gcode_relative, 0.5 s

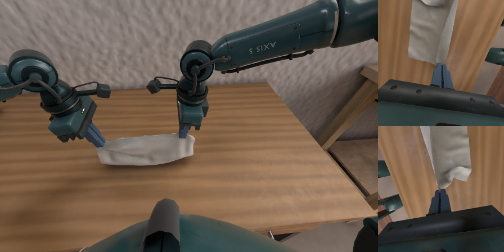R 425 -30 957, 4 17 -99, 100 -1 4, 2. L 423 196 954, 2 -16 -99, -100 0 -2, 2. Base. Head -7 45. Camera 110 -9 1296, 71 -8 -70, -12 -99 0

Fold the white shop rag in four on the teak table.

T1 G91 G1 X-29.4 Y0.3 Z-22.8 A0.1 B1.2 C-0.1 S4.9
T2 G91 G1 X-29.8 Y0.1 Z-23.1 A-0.1 B1.2 C0.0 S3.6
